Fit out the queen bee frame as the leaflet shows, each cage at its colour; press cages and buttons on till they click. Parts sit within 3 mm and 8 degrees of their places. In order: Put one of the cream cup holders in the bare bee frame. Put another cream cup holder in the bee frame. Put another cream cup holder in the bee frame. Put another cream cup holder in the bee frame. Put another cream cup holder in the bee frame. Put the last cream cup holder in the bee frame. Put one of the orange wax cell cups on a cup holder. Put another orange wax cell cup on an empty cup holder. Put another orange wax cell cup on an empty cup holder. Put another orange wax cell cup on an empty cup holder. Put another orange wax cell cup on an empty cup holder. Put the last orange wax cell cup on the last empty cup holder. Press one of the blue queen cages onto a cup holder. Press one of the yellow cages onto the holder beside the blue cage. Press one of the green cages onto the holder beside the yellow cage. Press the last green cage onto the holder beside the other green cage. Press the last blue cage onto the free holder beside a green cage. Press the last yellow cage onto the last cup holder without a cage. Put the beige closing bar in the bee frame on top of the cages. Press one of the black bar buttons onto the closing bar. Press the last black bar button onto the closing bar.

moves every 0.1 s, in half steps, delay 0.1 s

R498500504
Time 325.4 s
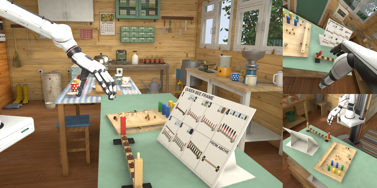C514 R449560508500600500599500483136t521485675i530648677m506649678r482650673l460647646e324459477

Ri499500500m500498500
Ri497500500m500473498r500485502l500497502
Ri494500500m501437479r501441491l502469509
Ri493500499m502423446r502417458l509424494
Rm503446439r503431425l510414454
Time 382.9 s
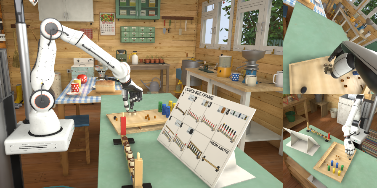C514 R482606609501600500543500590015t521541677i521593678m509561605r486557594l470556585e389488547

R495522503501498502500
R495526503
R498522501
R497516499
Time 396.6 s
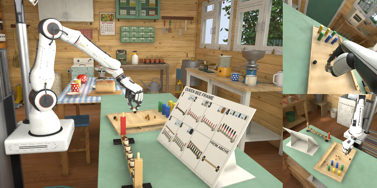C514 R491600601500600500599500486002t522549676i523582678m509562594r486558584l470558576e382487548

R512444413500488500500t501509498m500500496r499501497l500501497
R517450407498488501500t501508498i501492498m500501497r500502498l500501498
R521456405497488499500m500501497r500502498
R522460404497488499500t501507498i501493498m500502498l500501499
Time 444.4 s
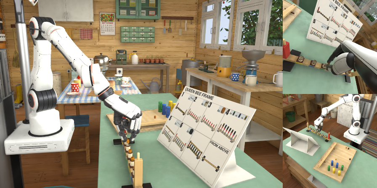C514 R488597471500600500600500495000t521553677i523581679m509563594r486559584l469558576e385487530

hold
R499500503
hold
R499500503
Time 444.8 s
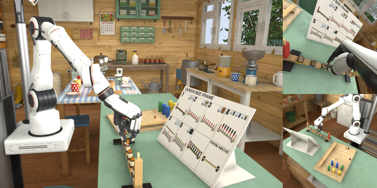C514 R489597471500600500600500495000t521553677i523581679m509563594r486559584l469558576e385487530

hold
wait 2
R497506502500498500500
R496510505
R498514504502498499500
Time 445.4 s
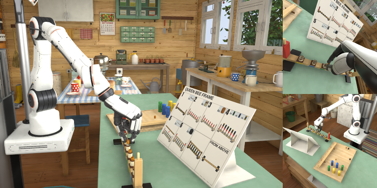C514 R488598471500600500600500496000t521553677i523581679m509563594r486559584l469558576e385488530

R497512502
R497510499
R498506501
hold
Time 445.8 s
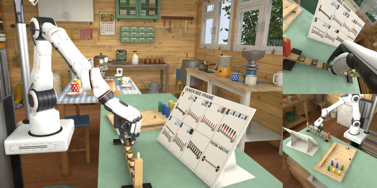C514 R489601471500600500600500496000t521553677i523581679m509563594r486559584l469558576e386488529

hold
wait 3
R496498500
hold
hold
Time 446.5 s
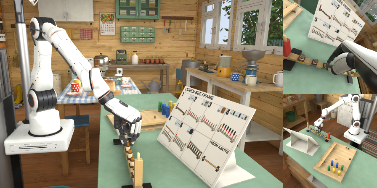C514 R488601471500600500600500496000t521553677i523581679m509563594r486559584l469558576e386488529

hold
Rt501503499i500496499
Rt500499500i500499500
Ri500501500
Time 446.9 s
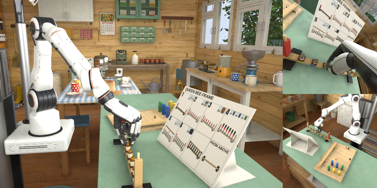C514 R488601471500600500600500496000t522553677i523582679m509563594r486559584l469558576e386488529

Rt500499500i500502500
R497500502500502500500t500498500i500503500
R497498502t500497500
R498484504t500492500i499508499m500500503r500499503l500499502
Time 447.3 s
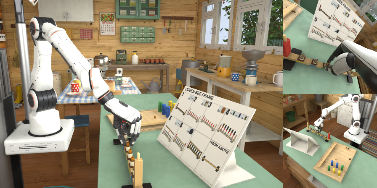C514 R488601471500600500600500496002t521550677i523584679m509563594r486559584l469558576e386488529

R500472507i499506499r500498506l501497504
R506464525i499504499m500500503r500498507l501497504
R512462546500502500500t500499500m500500503r500499506l501498504
R519466573500504500500m499500503r500500503
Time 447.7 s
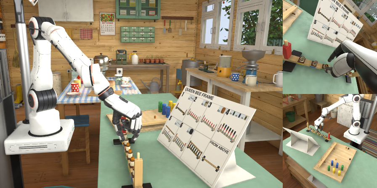C514 R489595475500600500600500495012t521543677i522590678m509563597r486557590l470554580e382487533

R523474589500506500500m499500503r500500502l501500502
R525480600500506500500i500499500m500500503l500501502
R527486601500506500500m500500503r500500501
R528490605500506500500m500500503
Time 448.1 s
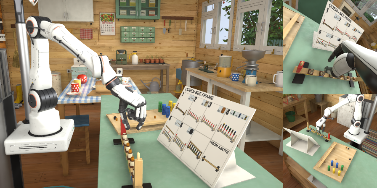C514 R495590494500600500600500491011t521544677i522590678m509563601r486557593l470555583e376486539

R528494605499506498500m500500503
R527498603501506497500l501501501
R526500606503506498500m500499502
R527502603503506501500
